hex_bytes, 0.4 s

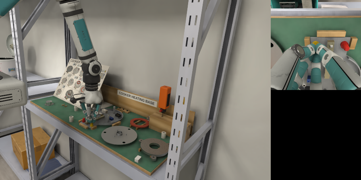R -188 389 797, 0 100 0, 5 0 100, 6, tips 0 -11 149, 10 -3 151, 6 9 151, -6 9 152, -10 -3 152. Base. Camera 451, 2 28 96, 100 -6 0

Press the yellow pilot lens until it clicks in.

7FE802862800800800FFF8008357ED7C980F7E27FD7FF7C48267CE7E481D8107D8800800800
